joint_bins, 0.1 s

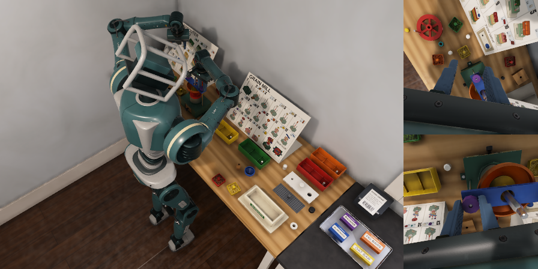R joints 89 -15 -91 62 -90 89 -108, 427 162 209, 0 0 -100, -10 99 0, 27. L joints 121 67 -101 113 -90 104 94, 427 356 363, 19 24 -95, 78 -62 0, 43. Torso joints 490. Base. Camera -333 -783 1371, 38 47 -79, 78 -63 0

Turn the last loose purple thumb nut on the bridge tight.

128 128 128 128 128 128 128 0 128 128 128 128 128 128 128 100 128 128 128 128
